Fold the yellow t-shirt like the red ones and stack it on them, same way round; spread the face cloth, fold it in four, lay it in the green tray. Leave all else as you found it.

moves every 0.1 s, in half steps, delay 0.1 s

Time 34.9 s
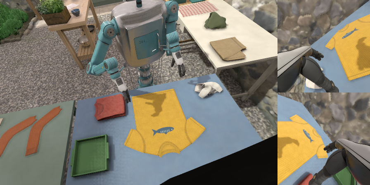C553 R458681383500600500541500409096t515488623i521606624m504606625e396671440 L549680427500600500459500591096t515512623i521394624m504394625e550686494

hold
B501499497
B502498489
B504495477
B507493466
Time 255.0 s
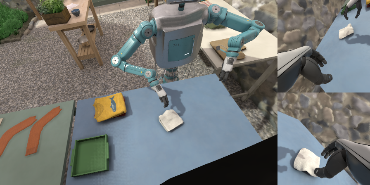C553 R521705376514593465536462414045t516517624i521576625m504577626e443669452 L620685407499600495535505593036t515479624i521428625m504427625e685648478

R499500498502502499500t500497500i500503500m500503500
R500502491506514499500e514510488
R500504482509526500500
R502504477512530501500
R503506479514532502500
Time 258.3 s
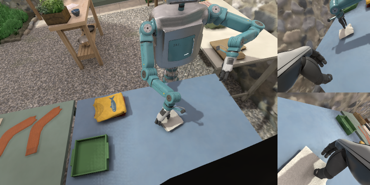C553 R519723351515598509415517451050t515514624i521579625m504579626e499680424 L620685407499600495535505593036t515479624i521428625m504427625e685648478

R500510500
R500510500
R500510500
R500510500
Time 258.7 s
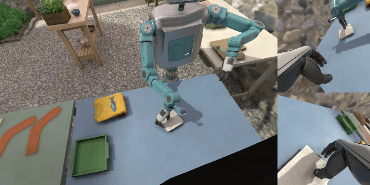C553 R519725351515598509415517451050t515514624i521579625m504579626e499680424 L620685407499600495535505593036t515479624i521428625m504427625e685648478

R500510500
R500512500
R500512500
R500510500
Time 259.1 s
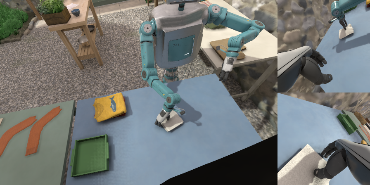C553 R519728351515598509415517451050t515514624i521579625m504579626e499680424 L620685407499600495535505593036t515479624i521428625m504427625e685648478

R500510500
R500510500
R500512500t500501500
R500512500499502498500
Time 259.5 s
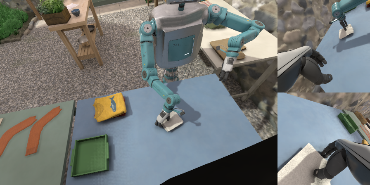C553 R519730351515598509415518451051t515513624i521579625m504579626e500681425 L620685407499600495535505593036t515479624i521428625m504427625e685648478

R500510500
R500500500500500500500
hold
Rt500502501
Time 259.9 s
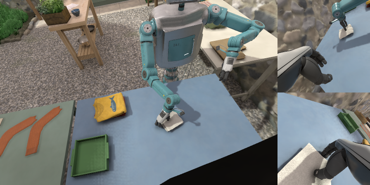C553 R519730351516598508414518452051t515513624i521579625m504579625e500681425 L620685407499600495535505593036t515479624i521428625m504427625e685648478

hold
Rt501502501
Rt501502500
R500502500t501505500i500496500m500495500
R503502501i500495500
R504502503t500505499i500495500m500495500
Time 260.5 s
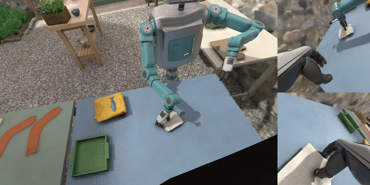C553 R519730351516598509414518451046t515515625i521576625m504576626e500681425 L620685407499600495535505593036t515479624i521428625m504427625e685648478

R504502503t500506499i500495500m500495500
R504502503i500495500m500495500
R505502502i500495500m500495500
R505504502t501505500i500495500m500494500
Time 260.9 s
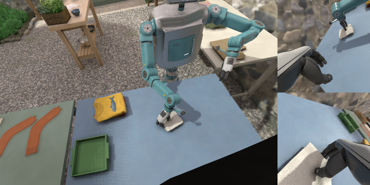C553 R520730351516598509414518451038t514518624i521571625m504571626e500681425 L620685407499600495535505593036t515479624i521428625m504427625e685648478

R506504504i500495500m500494500
R504504504t501505500i500495500m500494500
R504504504t501505500i500495500m500494500
R506504504t501505500i500495500m500494500
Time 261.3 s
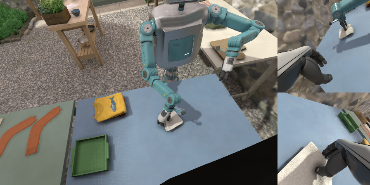C553 R521730352516598508414518451029t515521624i521566626m504564626e501681425 L620685407499600495535505593036t515479624i521428625m504427625e685648478

R506506504t500505500i500494500m500494500
R506506504t500506500i500494500m500494499
Rt501506500i500494500m500493499
Rt501506500i500493500
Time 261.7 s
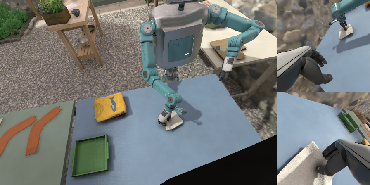C553 R522730352516598508414518451018t514525625i521559626m504557626e501682425 L620685407499600495535505593036t515479624i521428625m504427625e685648478

Rt501502499i500493499m500494499
Rt501502499i500492499m500494499
Ri500492498m500494499
Ri499492498m500494499
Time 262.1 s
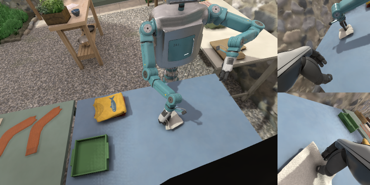C553 R522730352516598508414518451015t514524625i522555626m504554626e501682425 L620685407499600495535505593036t515479624i521428625m504427625e685648478

Ri499493498m500494499
Rt502510498i499495498m500497498
Rt502518496i499490496m500495497
Rt503525494i498486494m500493496
R501508502
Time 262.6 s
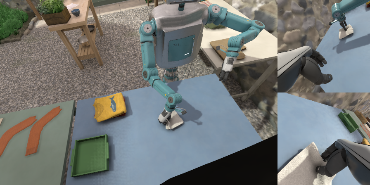C553 R522730352516598508414518451013t513524624i521551625m504551626e501682425 L620685407499600495535505593036t515479624i521428625m504427625e685648478

hold
Rt504523494
Ri500487495
Rm501492496
Rt504524493i501486494
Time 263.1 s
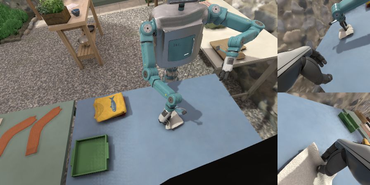C553 R522730352516598508414518451010t512525625i519550625m503551626e501682425 L620685407499600495535505593036t515479624i521428625m504427625e685648478

Rm501491496
hold
hold
Ri499486494m502492496
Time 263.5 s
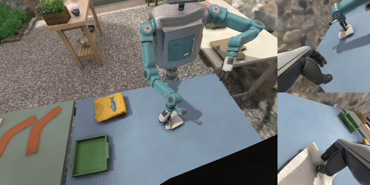C553 R522730352516598508414518451009t513525625i521549625m503550626e501682425 L620685407499600495535505593036t515479624i521428625m504427625e685648478

R500500500
R501494502499500503500
R503492505t504525493
R504486504500500504500
R504482504500500504500m501491496
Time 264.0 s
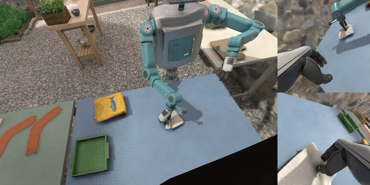C553 R523729353515599508414517451009t513525625i520549625m504550626e501682426 L620685407499600495535505593036t515479624i521428625m504427625e685648478

R506480504497500504500
R506480504
R509478504499500503500
R508478503
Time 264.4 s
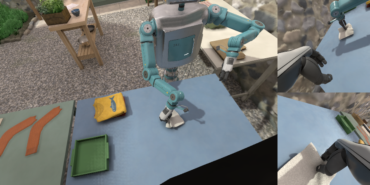C553 R524724354512599507414514451009t513526625i520549625m504550627e502681425 L620685407499600495535505593036t515479624i521428625m504427625e685648478

R508480503499500503500
R506480504499500503500
R507478505499500503500
R508478503
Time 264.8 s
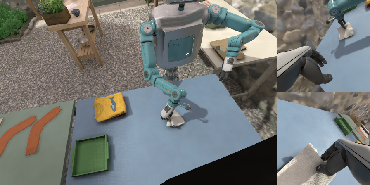C553 R525720354510599506414512451009t513526625i520549625m504550627e503681425 L620685407499600495535505593036t515479624i521428625m504427625e685648478

R508480503499500503500
R506484504
R504490503
hold
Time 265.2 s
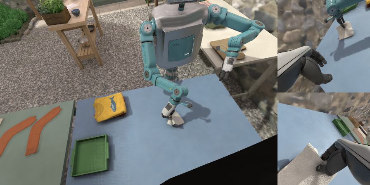C553 R527716355509599505413510451009t513526625i520549625m504550627e504680424 L620685407499600495535505593036t515479624i521428625m504427625e685648478

hold
R503488501499500503500
R505474502497500504500
R506468504497500504500
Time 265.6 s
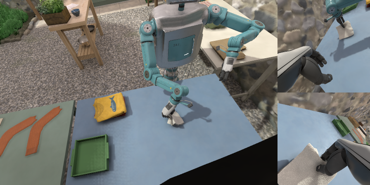C553 R527715355508600505413510451009t513526625i520549625m504550627e504680424 L620685407499600495535505593036t515479624i521428625m504427625e685648478

R505468502497498504500
R507470501497498504500e521500501
R507470501497500504500e545508513
R508470503498500505500e552508519
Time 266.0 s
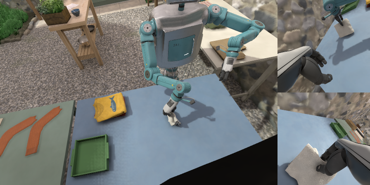C553 R528708355505600503414506450009t513526625i520549625m504550627e506679423 L620685407499600495535505593036t515479624i521428625m504427625e685648478

R505470502e546504515
R503472501497500504500e534500510
R503474501497498504500e525498505
R503474501499496503500e520498504
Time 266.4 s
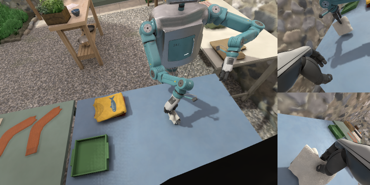C553 R529700356503600501414503450009t513526625i520549625m504551627e517680426 L620685407499600495535505593036t515479624i521428625m504427625e685648478

R502474499499496503500e519496502
R501474497499496503500e519494502
R502474499499496503500e516494501
R502474499499496503500e516494501
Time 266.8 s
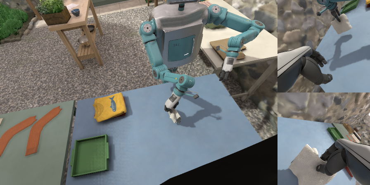C553 R530696356501600501415502448009t514526625i520550625m504551627e520679427 L620685407499600495535505593036t515479624i521428625m504427625e685648478

R502476499499496503500e513494500
R502486499e507498501
hold
hold
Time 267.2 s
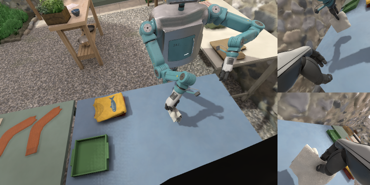C553 R530691356500600500416500445009t514526625i520550625m504551627e523678426 L620685407499600495535505593036t515479624i521428625m504427625e685649478

hold
hold
hold
hold
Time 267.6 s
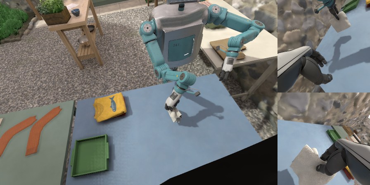C553 R530691356500600500416500445009t514526625i520550625m504551627e523678426 L620685407499600495535505593036t515479624i521428625m504427625e685649478

hold
hold
hold
R506498490496490502500e489498496
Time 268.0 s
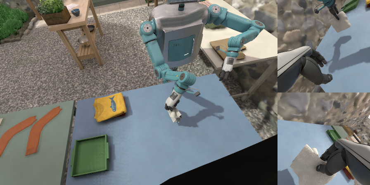C553 R530691356500600500416500445009t514526625i520550625m504551627e523678426 L620685407499600495535505593036t515479624i521428625m504427625e685649478

R512496479495480503500e479496488
R514496475496478504500e474494484
R514498475497478504500e474494484
R514496475496476502500e480494488
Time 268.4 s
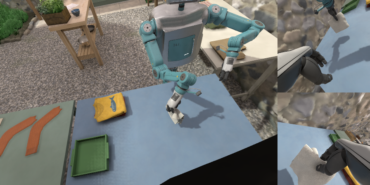C553 R532691351497600497424496435009t515527625i520550625m504551627e518677424 L620685407499600495535505593036t515479624i521428625m504427625e685649478

R514496475495476503500
R515496477495478503500
R514498475495478503500i499485493
R514498475495478503500
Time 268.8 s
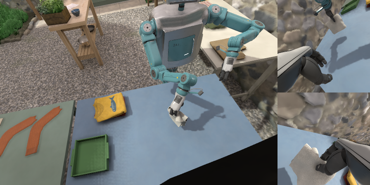C553 R535690346496600494435493424009t516527625i520550626m504550627e516676422 L620685407499600495535505593036t515479624i521428625m504427625e685648478

R512496476495478503500
R512496476496476502500t500525493i494486494m500490495
R514498475497476504500i493487494
R514498475496476504500
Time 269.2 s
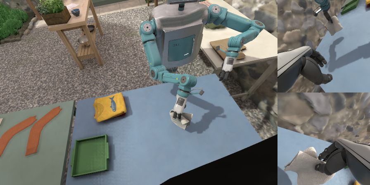C553 R538689341495599490449489415008t518526625i527548625m504549627e515675421 L620685407499600495535505593036t515479624i521428625m504427625e685648478

R515496477495478503500t499527492i493489495e481492489
R513496478494478501500e470490486
R512498479494478501500i495488495e468490485
R511500481496478500500i500487494e469490487
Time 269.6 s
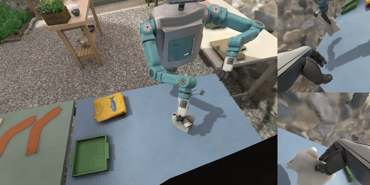C553 R541689335494599486464485408008t516525625i519548625m503547626e511673419 L620685407499600495535505593036t515479624i521428625m504427625e685648478

R511498481496480500500e469486487
R512498479495480498500i497487494e471486488
R512500479495478498500e479490490
R510500479496478500500
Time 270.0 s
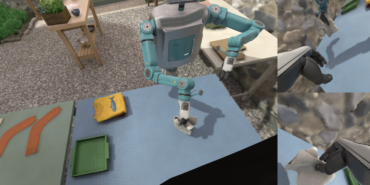C553 R544688330497598481481481404007t517526625i519549625m503547626e504670415 L620685407499600495535505593036t515479624i521428625m504427625e685648478

R511498481496478500500
R512498480496480500500
R512500479496480500500
R512500479496478500500
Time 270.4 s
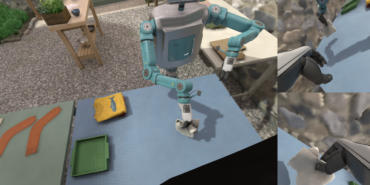C553 R546688326499598478494478403007t518527625i517550625m503547626e503669415 L620685407499600495535505593036t515479624i521428625m504427625e685648478

R510498479496478500500
R511498481495480498500
R512498480495480498500
R512498479496480500500
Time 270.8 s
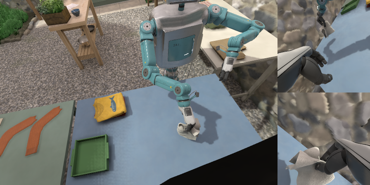C553 R548688322503597475509475404006t518527625i517550625m503546625e502667414 L620685407499600495535505593036t515479624i521428625m504427625e685648478

R511498481496480500500
R505500488
R503500496498496501500
hold
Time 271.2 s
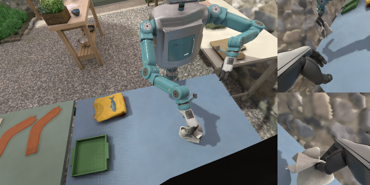C553 R551688318506596473521472406006t519527625i517550625m503546625e502665412 L620685407499600495535505593036t515479624i521428625m504427625e685648478

hold
hold
hold
hold
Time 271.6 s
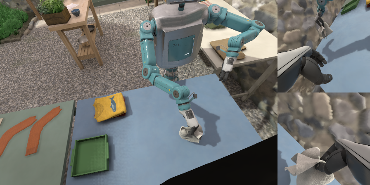C553 R551688318506596472522472407006t519528625i517550625m503546625e502665412 L620685407499600495535505593036t515479624i521428625m504427625e685648478

hold
hold
hold
hold
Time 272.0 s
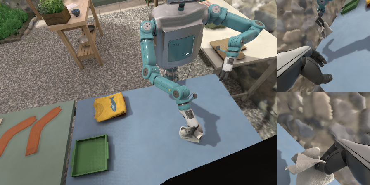C553 R551688318506596472522472407006t519528625i517550625m503546625e502665412 L620685407499600495535505593036t515479624i521428625m504427625e685648478

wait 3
B500498500
B499493501
R497500499 B498486502
B497478503
B497471504
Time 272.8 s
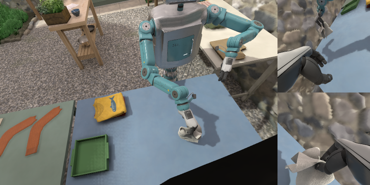C553 R549688317506596472522472407006t519528625i517550625m503546625e499665412 L617685407498600495535505594036t515479624i521428625m504427625e682648478

B496464505
B495459506
B495453506
B494448507
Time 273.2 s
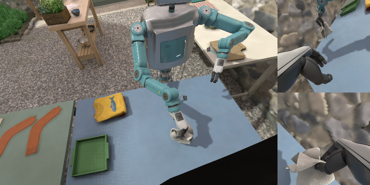C553 R536688315506596473524472407006t519528625i517550625m503546625e485665409 L603685406499600495534505594036t515479624i521428625m504427625e667648479

B494444508
B493440508
B493437508
B493435509
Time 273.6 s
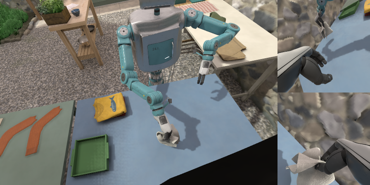C553 R512688311507596473526472408006t519528625i517550625m503546625e456665403 L577685404499600495531505595036t515479624i521428625m504427625e635648478

B493433509
B492431509
B492431510
B493432510
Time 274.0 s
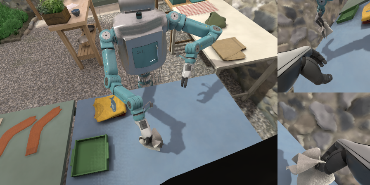C553 R490688307508596473528472408006t519528625i517550625m503546625e435665398 L553685401499600495529505596036t515479624i521428625m504427625e613648477

B493433509
B493435509
B493437508
B493440508
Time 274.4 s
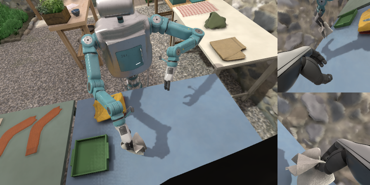C553 R466688301508596473531472409006t520528625i517550625m503546625e408665391 L526685397499600495526505596036t515479624i521428625m504427625e583648475

B494445508
B494450507
B495455506
B495460505
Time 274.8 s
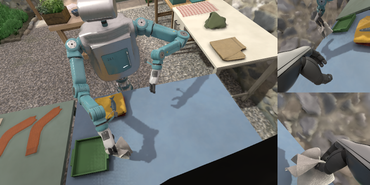C553 R445688296509596473533472410006t520528625i517550625m503546625e385665384 L503685393499600495524505597036t515479624i521428625m504427625e559648472

B496466504
B497473504
B498480503
B498487502
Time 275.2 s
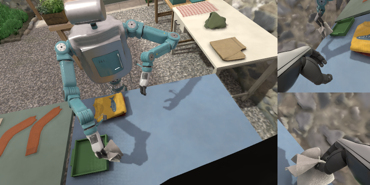C553 R431688292510596474535472411006t520528625i517550625m503546625e370665379 L488684391499600495522505597036t515479624i521428625m504427625e542648470

B499494501
hold
hold
hold
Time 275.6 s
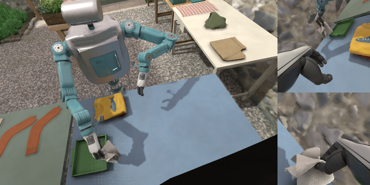C553 R430688292510596474535472411006t520528625i517550625m503546625e368665379 L486685390499600495522505597036t515479624i521428625m504427625e540648470

hold
hold
hold
hold
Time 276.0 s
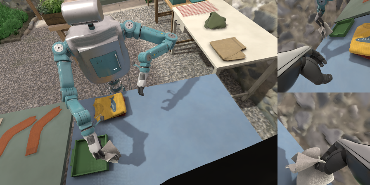C553 R430688292510596474535472411006t520528625i517550625m503546625e368665379 L486685390499600495522505597036t515479624i521428625m504427625e540648470

hold
hold
hold
hold
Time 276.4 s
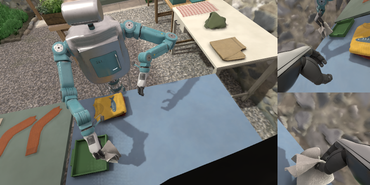C553 R430688292510596474535472411006t520528625i517550625m503546625e368665379 L486685390499600495522505597036t515479624i521428625m504427625e540648470

hold
hold
R483500493
R466500486
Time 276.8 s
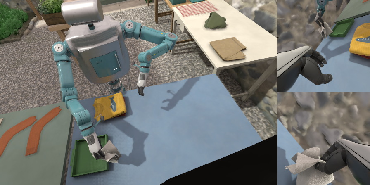C553 R430688292510596474535472411006t520528625i517550625m503546625e368665379 L486685390499600495522505597036t515479624i521428625m504427625e540648470

R460502482
R461502484
R461500484500498500500
R461500484
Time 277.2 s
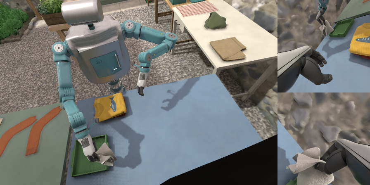C553 R422688289510596474535472411006t520528625i517550625m503546625e364665378 L486685390499600495522505597036t515479624i521428625m504427625e540648470

R460502482
R461502484
R461500484
R461500484502498499500
